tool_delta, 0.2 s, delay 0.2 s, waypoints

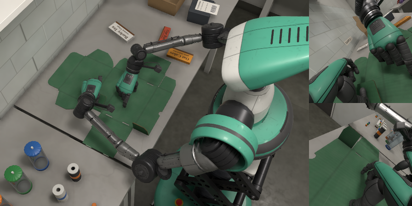R -27 1304 811, 1 100 1, -45 2 -89, 52, tips 15 1 124, 15 93 125, 6 43 74, -10 40 66, -21 39 60. L -161 1276 818, 4 93 37, -12 37 -92, 25, tips 17 -19 106, 16 -75 108, 6 -43 74, -10 -40 66, -22 -39 60. Base. Camera 1321, 5 85 52, 100 -6 0

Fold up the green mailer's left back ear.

R500500507502500500502t500500501i499504500m500500501r500500499l501499501 L496498472493500500499t501500500i499500500m500499500r500500500l500500499 B500500500
